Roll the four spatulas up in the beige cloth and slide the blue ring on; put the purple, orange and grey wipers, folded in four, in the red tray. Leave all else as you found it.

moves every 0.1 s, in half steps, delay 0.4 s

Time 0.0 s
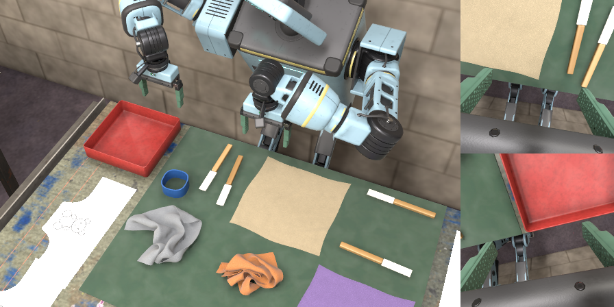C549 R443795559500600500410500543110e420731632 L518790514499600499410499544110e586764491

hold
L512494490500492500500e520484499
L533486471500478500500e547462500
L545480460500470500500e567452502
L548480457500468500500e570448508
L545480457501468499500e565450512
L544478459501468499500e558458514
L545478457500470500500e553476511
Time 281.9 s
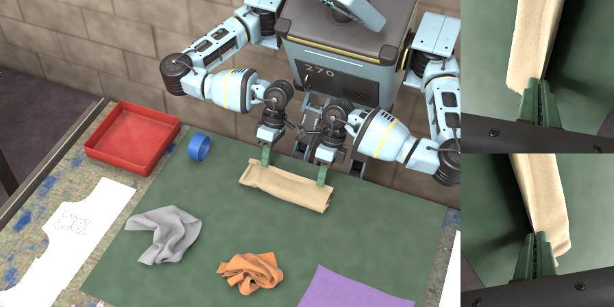C549 R519819514482591463461459418002e457775564 L555818495482591463539541582002e633777478

R504508507 L503508506497500500500
R504508507497500503500 L503508506499500501500
R503504506 L503504503499500501500
hold
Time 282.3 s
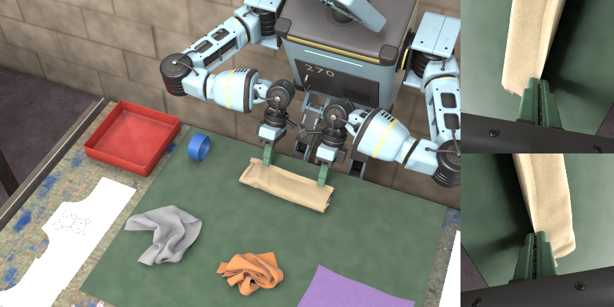C549 R520821516481590461461457419002e457775564 L556820496481590461539544581002e633778479

hold
hold
R499506499 L500504500
R497510497 L499508499
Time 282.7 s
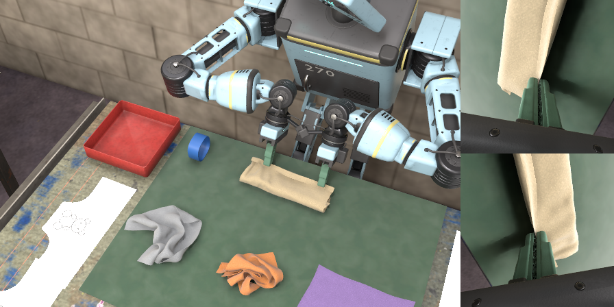C549 R520822517480589460462455419002e458776564 L557821497480589459539545580002e633779479

R497512497 L499510499
R498512496 L500508500
R498512496 L501508499
R497510494 L500506497
R497508494 L498506496
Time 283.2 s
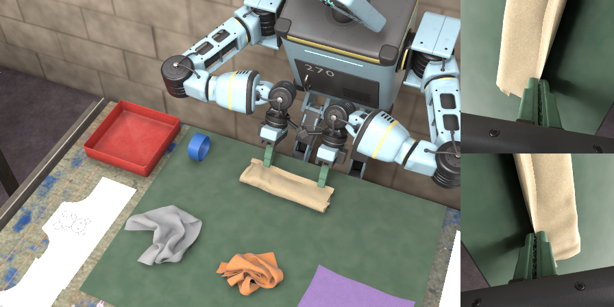C549 R520823517480589460462455419002e458777564 L556822497480589459539545580002e633780479

R497506494 L497506497
hold
L500500500
R500500500
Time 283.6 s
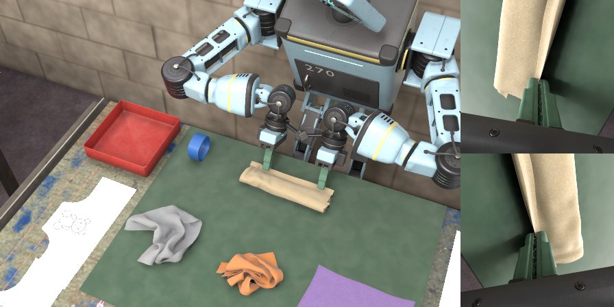C549 R520826515480589460462455419002e458778564 L556824497480589459539545580002e633781479

hold
R500500500500500500506 L500500500500500500506
R501500501
R502502504500500500509 L502502504500500500507
R502502504
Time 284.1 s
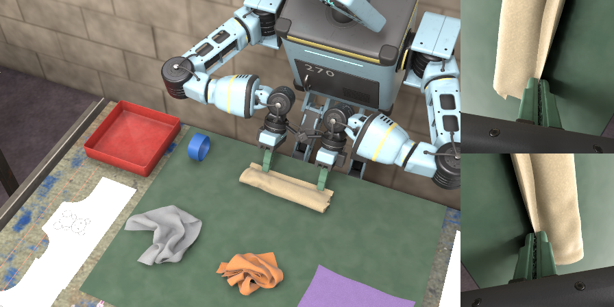C549 R519826515480589460462455419002e458779564 L556825496480589459539545580002e633781479

R502500504500500500504 L502502504500500500504
R503494506501500499500 L503496506
R505486510503500497504 L505488510503500497504
R506482511504500498500 L506482511504500498500
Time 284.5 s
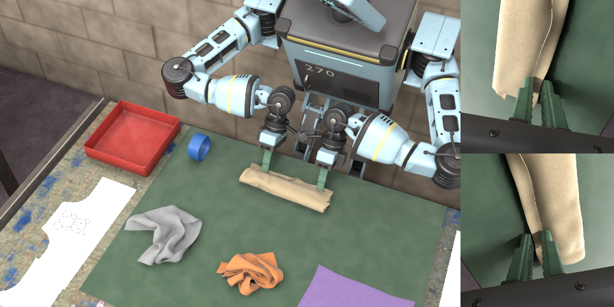C549 R519827515480589460462455419013e458779564 L556825497480589459539545580011e633781479

R506480511504500498505 L506482511504500498505
R504470507510500495500 L504474507510500495500
R502460504517502491505 L502464504517500491505e496462493
R502454504520500491500 L502456504521500489500e497454492
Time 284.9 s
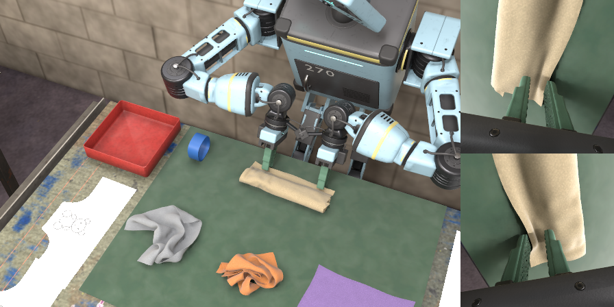C549 R520825517481590461461457419021e458778565 L557823498481590461539544581019e633781479

R502454504520500491500 L502456504520500491500e498456493
R503470503514500494500 L501470501514500494500e497468497
R501488501506500497500 L500488500
hold
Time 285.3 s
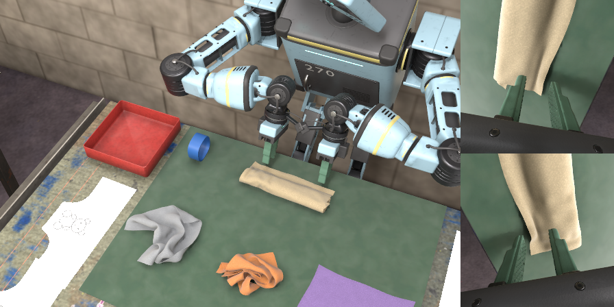C549 R521817519485594470459466415031e458775564 L558816500485594469541534585029e633776478

hold
R491500492500498489510 L483500498506500500510
R481500485499496475520 L465500497511500500520
R475502482499494469500 L455500496513502501500
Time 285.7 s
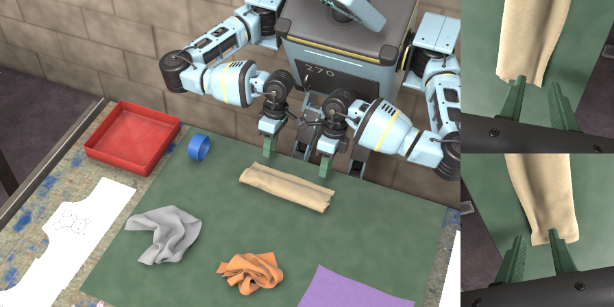C549 R521812519489597477458475413031e458771563 L558811500489597477542526587029e632770477

R475500482498494470514 L455500496513502501510
R478498482499496472500 L459500494513500501500
R480500484499496472505 L460500496514500500505
R487506482499496475500 L459508497513502501500
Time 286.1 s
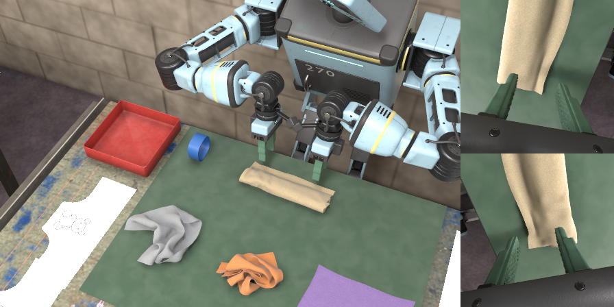C549 R519812517501597477457480412051e454773568 L553811500489598483542521588049e630770478

R494512480499498477504 L459514497511502502505
R498514479501500479500 L459518497511500502500
R501514479501500479505 L460518499513500501504
R501516479501500479500e500514508 L460518499513500501500
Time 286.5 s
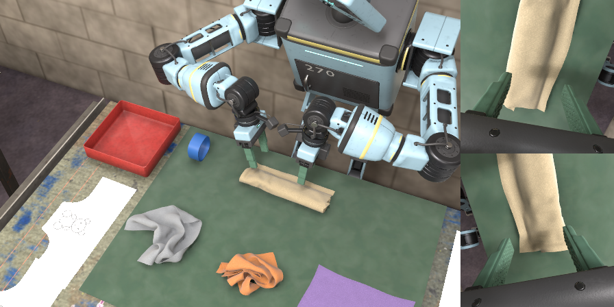C549 R514812513523595477457489410065e448777579 L544811499489599493543511590064e623772478

R498516479501500482500 L462516500510500501500
R497508489500500489500 L476510499
R500502497 L493504499501500501500
R500498500500500500500
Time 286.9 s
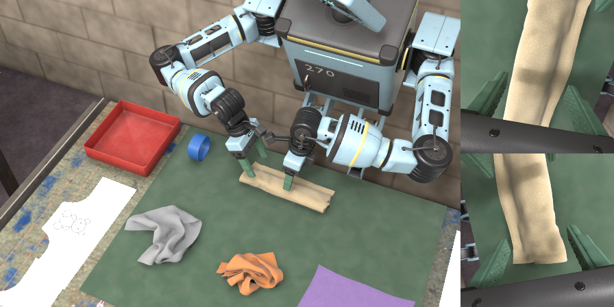C549 R514815509539590478457497410074e448781582 L535815499488599503544503590073e617775480

hold
R500504500 L500502500
R501516501 L500514500
R501528501 L500528500
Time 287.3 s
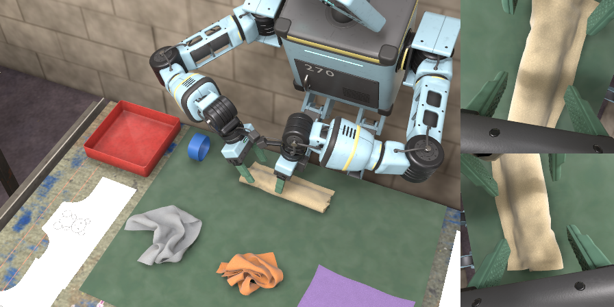C549 R514817507545587478457500410074e448783583 L530817498487599506544500590073e613776481

R501532501 L500534500
R500532500 L500532500
R499524501 L500524500
R500516500 L500514500
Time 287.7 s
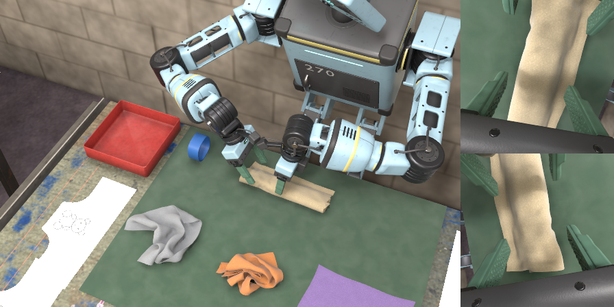C549 R514819507545587479457500410074e448784583 L531819498487599506544500590073e613777482

R500512500 L500510500e501498499
R500510500 L500510500
R500506500 L500506500
hold
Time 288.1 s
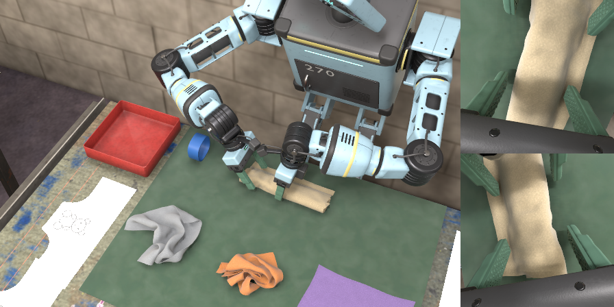C549 R514825507545587479457500410074e448787584 L530825498487599506544500590073e613781482

hold
hold
R500500500500500500497 L501500499500500500497
hold
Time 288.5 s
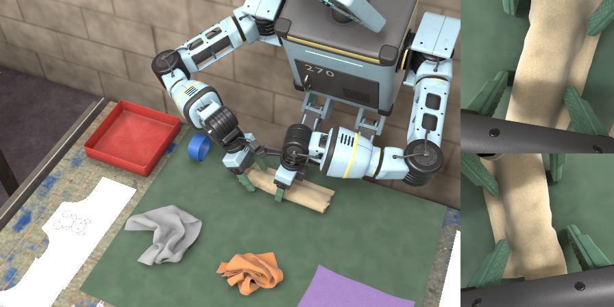C549 R514827507545587479457500410074e449788584 L530827498487599506544500590073e614781482

R499500499500500500497 L499500499500500500497
L499500499500500500497
R500500500500500500497 L500500500500500500497
L500500500
R500500500500500500497 L499500499500500500497
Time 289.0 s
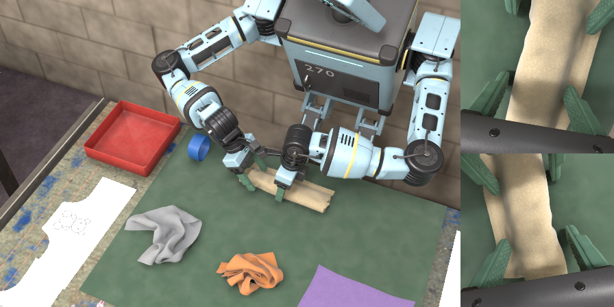C549 R514827507545587479457500410068e449788584 L531827498487599506544500590068e614781482

hold
hold
R500500500500500500497 L500500500500500500497
R500500497
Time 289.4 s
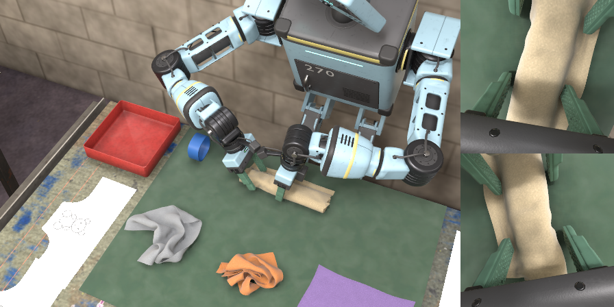C549 R514827507545587479457500410062e449788584 L530827498487599506544500590062e614781482

R500500497500500500497 L500500500500500500497
hold
L500500500500500500497
hold
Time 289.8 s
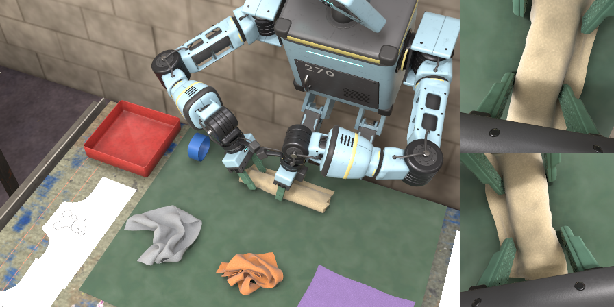C549 R514827507545587479457500410059e449788584 L530827498487599506544500590059e614781482

R500500500500500500497 L500500500500500500497
hold
R499500499500500500497 L499500499500500500497
hold
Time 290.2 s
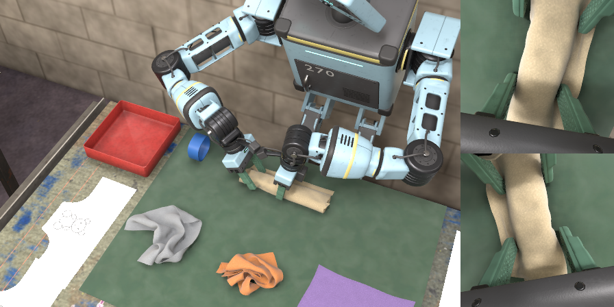C549 R514827506545587479457500410056e449788584 L530827498487599506544500590053e614781482

R500498500500500500497
hold
R500500500
R500502500500500500497 L500500500500500500497
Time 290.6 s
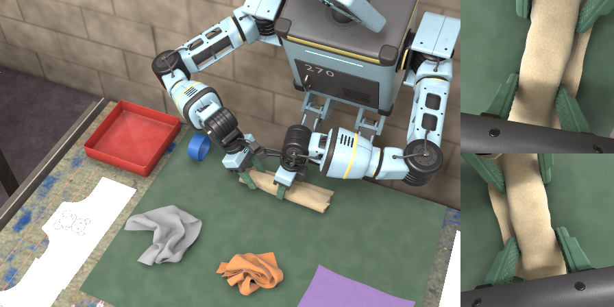C549 R513827506545587479457500410050e449788584 L530827498487599506544500590047e613781482

hold
R500500500500500500497 L501500499500500500497
hold
L500500500
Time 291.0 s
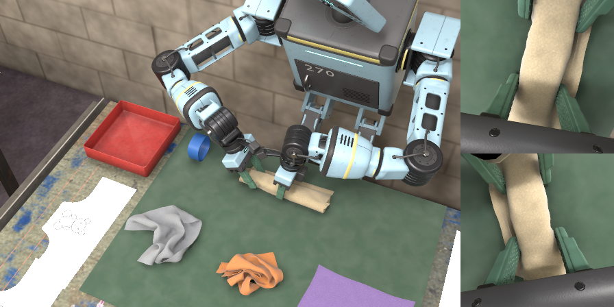C549 R513827506545587479457500410044e449788584 L530827498487599506544500590044e613781482

R500500500500500500497 L500500500500500500497
hold
L500500500500500500497
hold
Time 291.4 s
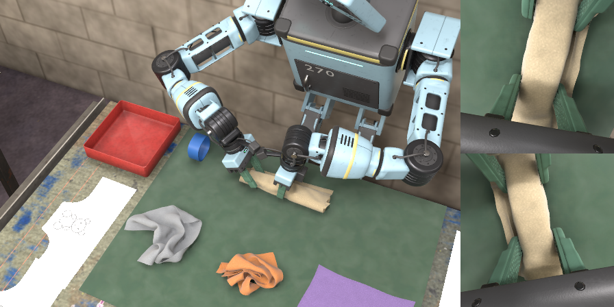C549 R514827506545587479457500410041e449788584 L530827498487599506544500590041e614781482

hold
L500500500500500500496
R500500500500500500497 L500502500500500500507
L500504500500500500507
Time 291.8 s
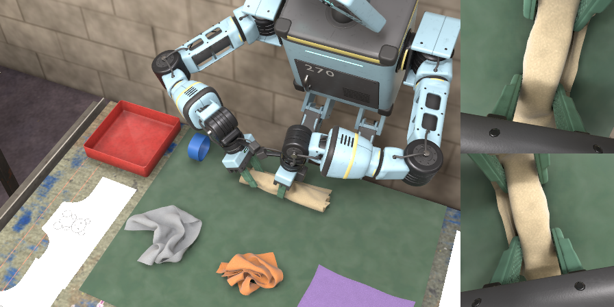C549 R514827506545587479457500410039e449788584 L530827498487599506544500590039e614781482

hold
R500500500500500500497 L500502500500500500507
hold
R499500499500500500497
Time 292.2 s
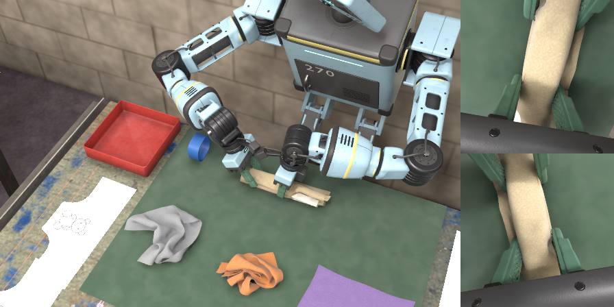C549 R514827506545587479457500410036e449788584 L530827498487599506543500590037e613781482

hold
hold
L500502500500500500507
hold
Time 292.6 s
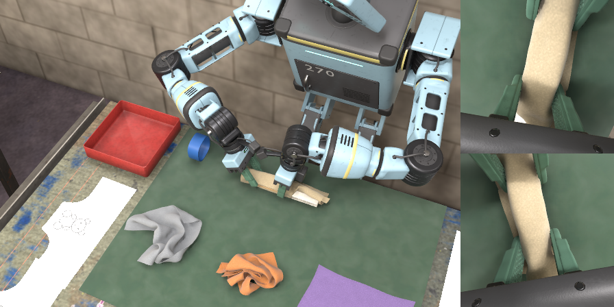C549 R514827506545587479457500410033e449788584 L530827498487599506543500590035e614781482

hold
hold
hold
hold
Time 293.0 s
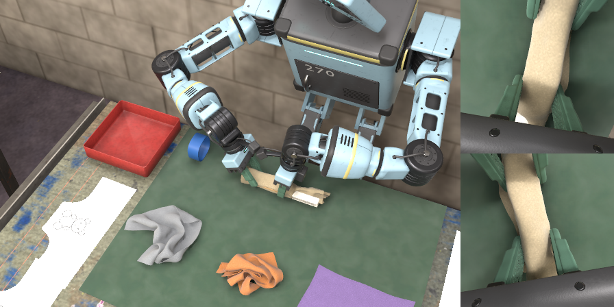C549 R513827506545587479457500410033e449788584 L530827498487599507543500590035e613781482

hold
hold
hold
hold
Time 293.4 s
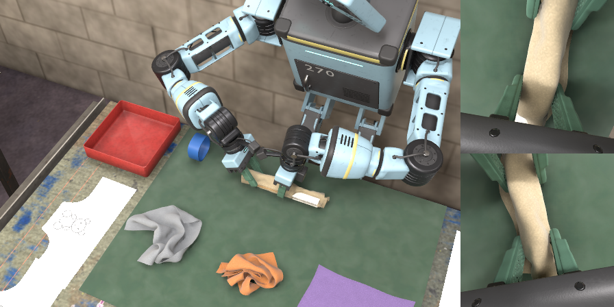C549 R513827506545587479457500410033e449788584 L530827498487599507543500590035e613781482

hold
hold
L499502501500502500500
hold
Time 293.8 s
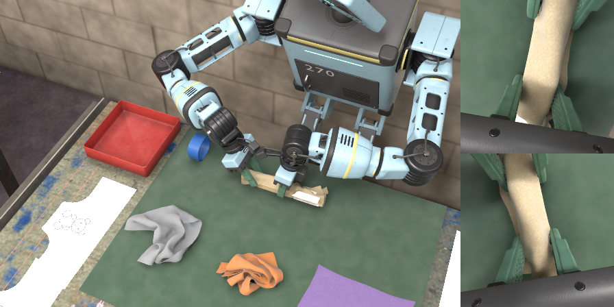C549 R513827506545587479457500410032e449788584 L530827498487599506543500590035e613781482

hold
hold
hold
hold
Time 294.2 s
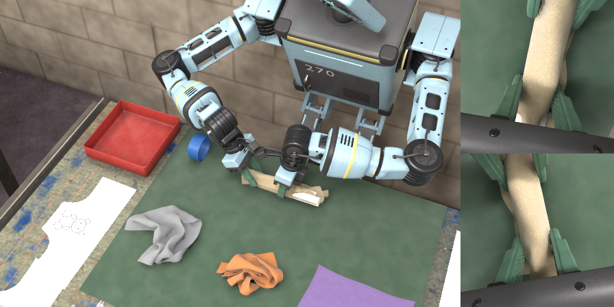C549 R513827506545587479457500410032e449788584 L530827498487599506543500590035e613781482

hold
L500502500
hold
hold
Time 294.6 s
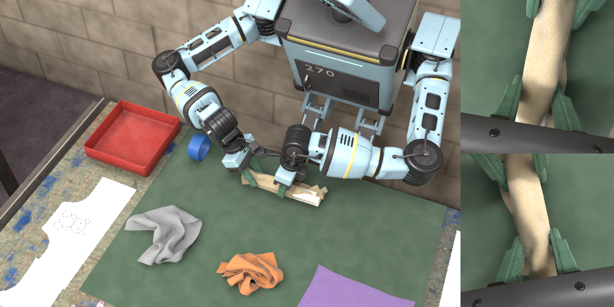C549 R513827506545587479457500410032e449788584 L530827498487599506543500590035e613781482

hold
hold
hold
hold
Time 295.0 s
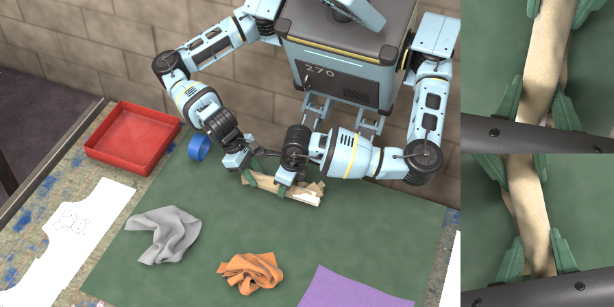C549 R513827506545587479457500410032e449788584 L530827498487599506544500590035e613781482

hold
hold
hold
hold
